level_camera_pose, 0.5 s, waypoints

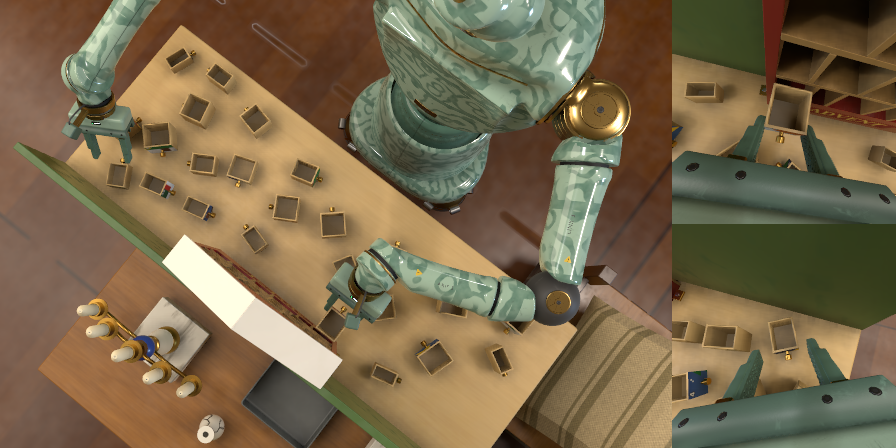R -483 1261 274, -8 82 -56, -99 0 14, 58. L 5 1215 -59, -34 83 -44, -79 0 61, 47. Base. Camera 1335, 0 100 10, 100 0 0
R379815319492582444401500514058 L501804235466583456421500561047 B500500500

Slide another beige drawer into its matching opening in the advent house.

R379826316 L496804229465582455421500562037
